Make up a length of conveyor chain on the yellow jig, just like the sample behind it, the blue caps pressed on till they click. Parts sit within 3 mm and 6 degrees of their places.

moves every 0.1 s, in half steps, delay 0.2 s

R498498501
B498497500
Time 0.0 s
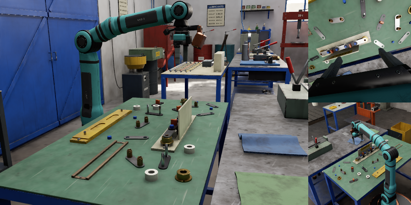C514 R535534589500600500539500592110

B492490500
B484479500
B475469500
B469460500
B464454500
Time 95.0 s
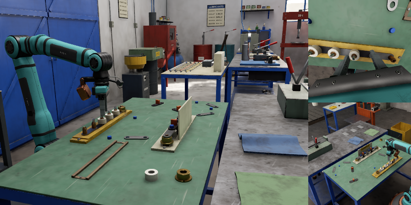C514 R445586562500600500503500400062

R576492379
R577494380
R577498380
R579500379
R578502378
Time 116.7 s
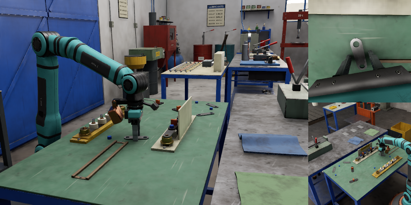C514 R483606531500600500493500400052

hold
hold
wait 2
R493488504500496500500
R484474504500490500500
R470462508500480500500
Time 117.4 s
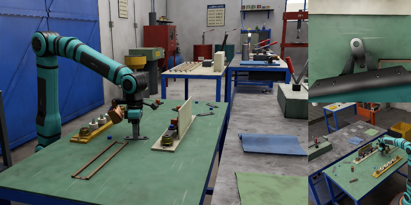C514 R483606531500600500493500400031

R458458510500470500500
R448460514500462500500
R442462515500458500500
R438464517500456500500
R436466518500454500500
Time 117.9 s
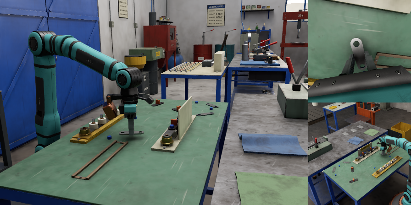C514 R477600533500600500508500400031

R435468516500454500500
R435468516498454501500
R435472516498454501500
R435472516498454501500
R435474516500454500500
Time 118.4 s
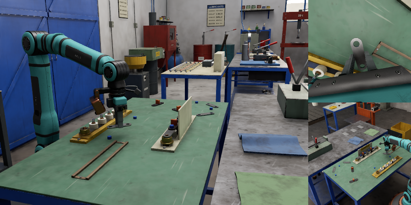C514 R464593536501600500541500409031

R436474518500454500500
R436476518500452500500
R435478516500454500500
R437480515500454500500
R435482516499454503500
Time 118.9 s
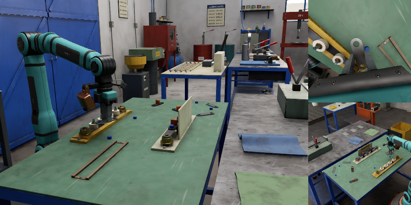C514 R450588539501600500569499428031

R435484516498454501500
R437486515498454501500
R446494515500460500500
R456502511500468500500
R474510508
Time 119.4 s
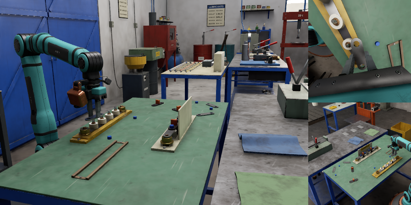C514 R437585542500600500590499456031

R486514503500492500500
hold
R498504501
hold
hold
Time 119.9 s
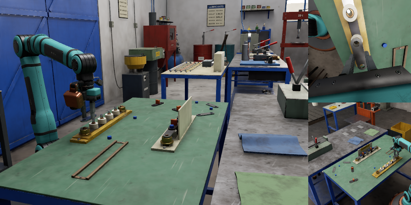C514 R431587543500600500595500469031

R498514501
R498530501
R498538501
R498532501
R498522501
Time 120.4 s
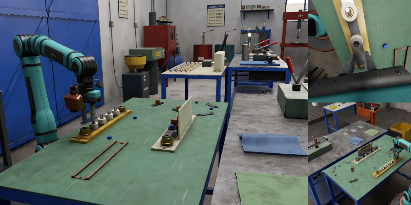C514 R431591543500600500595500469031

R498516501
hold
hold
hold
R500500500500498500511
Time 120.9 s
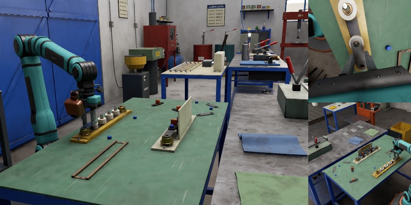C514 R431595543500600500595500469031

hold
hold
hold
R499488503
R502472503
R519456512500492500510
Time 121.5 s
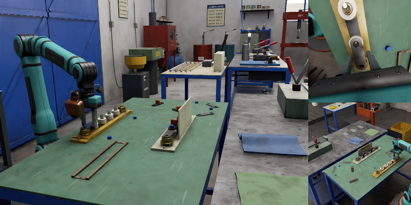C514 R431595543500600500595500470042

R543446524500480500500
R572448537500466500500
R589456548500456500500
R599466552500452500500
R604472554500452500500
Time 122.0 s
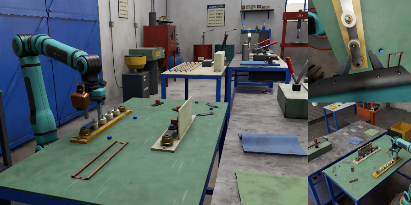C514 R437587546500600500598500479052

R605478555502452499500
R605482555502450499500
R605486555502450499500
R605490555502450499500
R607492554502452499500
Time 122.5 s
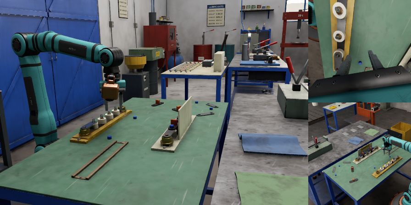C514 R459581558500600499599501514052

R607492554501450497500
R605494555501450497500
R605496555501450497500
R604498554502452499500
R606500553502452499500
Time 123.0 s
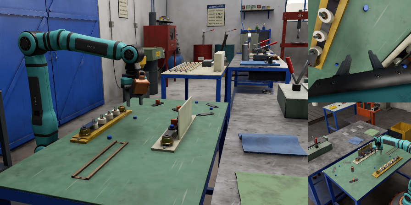C514 R481580569500600499587501549052

R606500553502450499500
R605502555502450499500
R605502555500450500500
R604504554500452500500
R604506554501452497500
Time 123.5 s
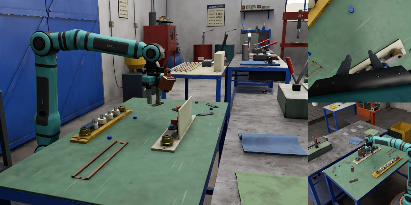C514 R504580581500600500564500577052

R604508554502452499500
R604510554502450499500
R604512554502450499500
R604514554502450499500
R603514552501452497500
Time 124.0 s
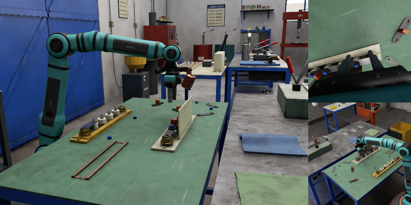C514 R526581592499600500533501594052

R603518552499452498500
R603522552500452500500
R603528552500452500500
R603536552502452499500
R594544548502454499500
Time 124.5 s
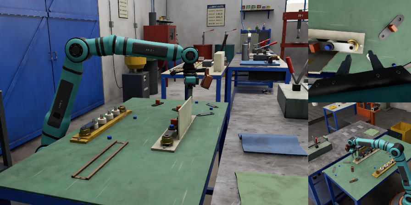C514 R549585604500600499497501600052

R579554542502462499500
R556554530502472499500
R532546516
R513530506
hold
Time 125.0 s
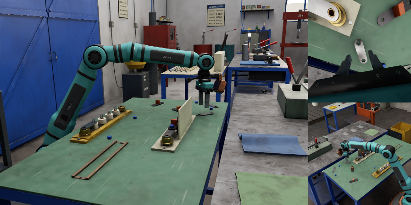C514 R568596614499600500467500594052

hold
hold
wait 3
R496496498
hold
hold
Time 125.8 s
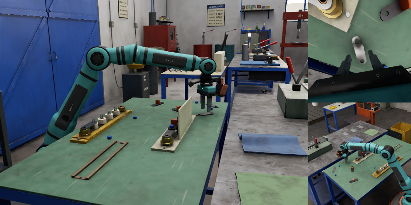C514 R570600615500600500464500593052

hold
R497508499
R496522500
R496530500
R496530500
R497520499
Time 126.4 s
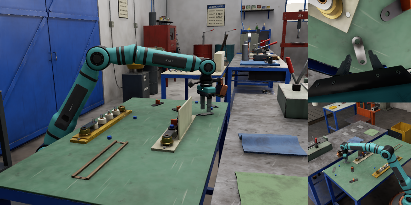C514 R570601615500600500464500593052

R497512499
hold
R497500499
hold
R497498499500500500470
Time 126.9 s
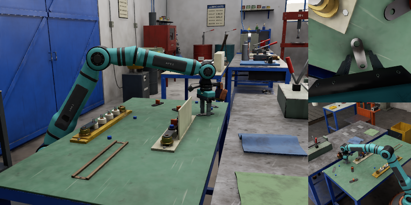C514 R570606615500600500464500593052

hold
hold
hold
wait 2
R497478499
R495456499
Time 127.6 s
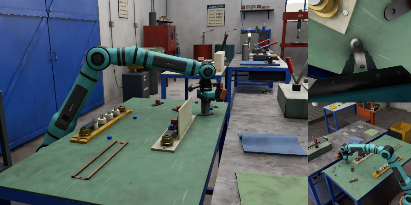C514 R569606615500600500464500593031

R481428495499496498500
R459412489499492498500
R425416478500484500500
R396428472500480500500
R375444466500476500500
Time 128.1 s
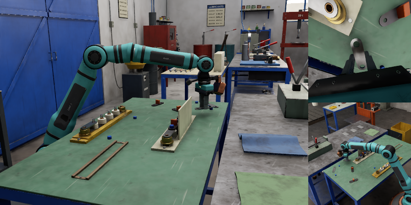C514 R566595614500600500462500592031

R365452464500474500500
R363462461500472500500
R363468461501472502500
R361474462501472502500
R361476462498474501500
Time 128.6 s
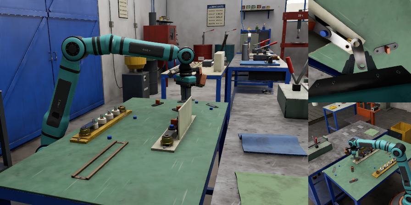C514 R540585606501600500445501584031

R358480461498472501500
R358482461498472501500
R358486461501472502500
R358488461501472502500
R358490461500472500500
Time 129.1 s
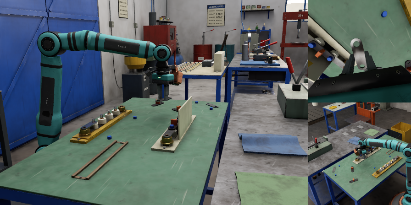C514 R510581598501600500429501571031

R358492461500472500500
R358496461498474501500
R359498463498474501500
R361502462498472501500
R359506463500472500500
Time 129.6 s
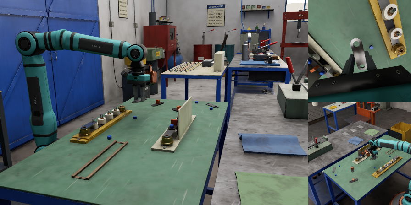C514 R481580589501600500416501555031

R361512462501472502500
R364516463499474503500
R383520468499478503500
R408524476498482501500
R445524485
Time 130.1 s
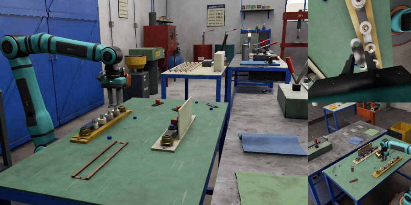C514 R452583581501600500407500537031

R473520493
R492512498
hold
hold
hold
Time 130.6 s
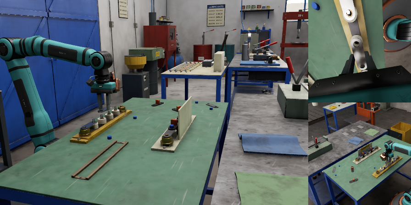C514 R442587579500600500405500531031

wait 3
R498498501
hold
hold
R499514503500498500500
R499530503
R499538503
R500532500
R498524501
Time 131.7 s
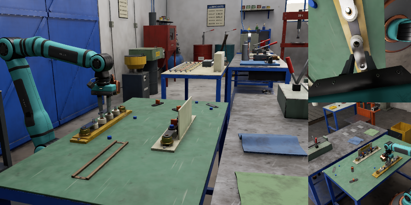C514 R443591579500600500405500530031

R497516499
R498508501
hold
hold
R498498501
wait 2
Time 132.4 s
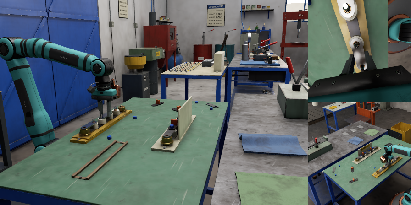C514 R443595579500600500405500530031

hold
R498498501500500500511
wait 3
R498492501
R501476502
R514460508500498500511
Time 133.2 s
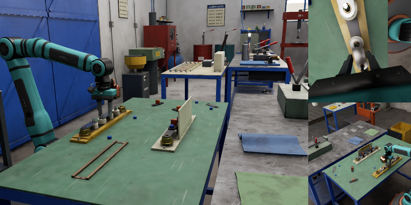C514 R443595579500600500405500530042

R541448523500494500500
R569450541500490500500
R599460556500486500500
R613472565500484500500
R622482569500482500500
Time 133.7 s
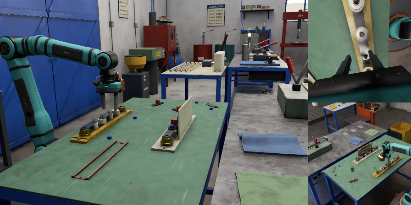C514 R450587583500600500404500527053

R626488571502482499500
R626492571502482499500
R626496571502482499500
R626498571502482499500
R627500573502482499500
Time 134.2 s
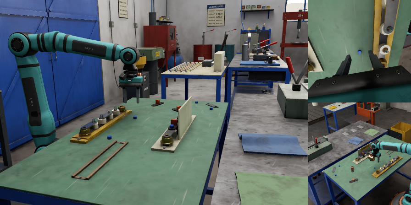C514 R476583598500600499401500514053

R627502573502482499500
R626506571502482499500
R625508569501482497500
R625508569501480497500
R626508571501480497500
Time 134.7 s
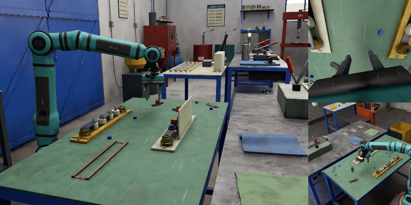C514 R503584613499600500400499501053

R625510569500482500500
R625512569500482500500
R625514569500482500500
R624514568502482499500
R624516568502482499500
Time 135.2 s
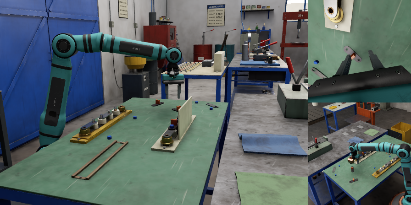C514 R530586628499600499401499487053

R624518568502482499500
R622520569501482497500
R622520569501482497500
R622522569501482497500
R622526569502482499500
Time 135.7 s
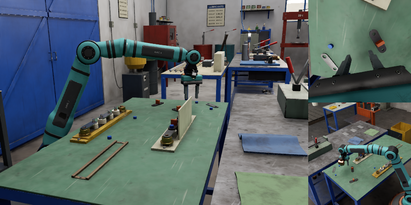C514 R557591643499600500403499474053

R615530565500482500500
R603530556500484500500
R583526545499488498500
R557522532501492497500
R533514518
